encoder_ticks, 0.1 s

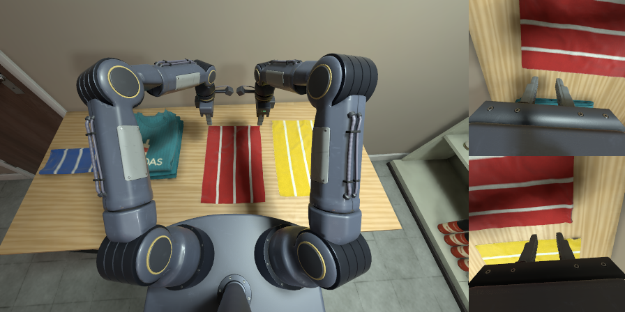R joints -16 56 -8 71 -15 58 -70, 582 -109 959, 0 0 -100, 100 -1 0, 34. L joints -5 57 12 70 -34 63 -60, 584 104 959, 0 0 -100, -100 0 0, 32. Torso joints 594. Base. Head 0 60. Camera 40 0 1591, 49 0 -87, 0 -100 0
1870,2685,1951,2856,1876,2708,1247,34,1992,2695,2184,2848,1660,2761,1366,32,594,0,0,2048,2047,2734

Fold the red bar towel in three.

1884,2726,1955,2807,1878,2711,1239,34,1997,2736,2181,2798,1658,2764,1351,32,594,0,0,2048,2048,2734
